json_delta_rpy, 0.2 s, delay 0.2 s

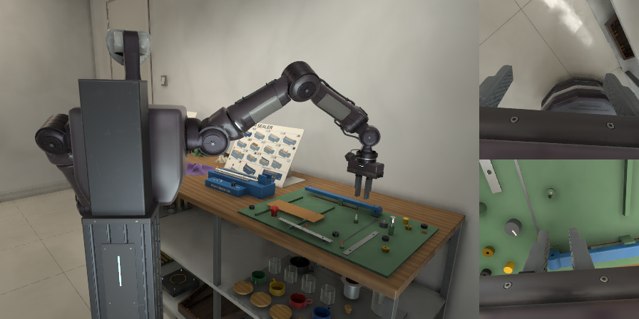R 147 -748 863, 0 1 -100, 83 55 0, 23. L 554 185 649, 0 0 -100, 0 -100 0, 110. Base. Camera -885 -245 1237, 97 -7 -23, -6 -100 2

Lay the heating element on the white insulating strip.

{"right": {"position": {"x": -7.5, "y": -9.0, "z": -2.5}, "rotation": {"roll": -0.1, "pitch": 0.4, "yaw": 1.7}}}
